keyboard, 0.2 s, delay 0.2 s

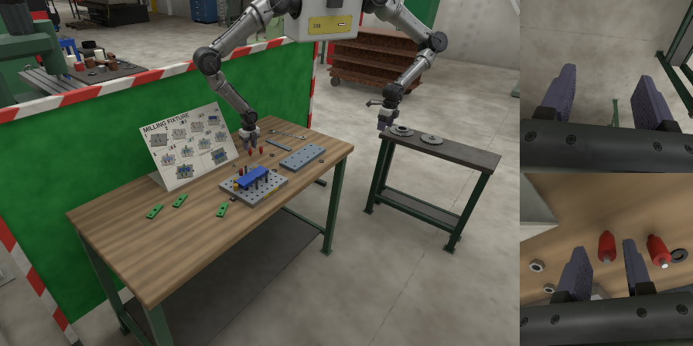R -57 799 1402, 1 100 0, 84 0 55, 36. L 622 699 1424, 0 100 0, 72 0 69, 62. Base. Camera 1739, 0 57 82, 100 1 0

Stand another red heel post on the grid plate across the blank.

R> f5
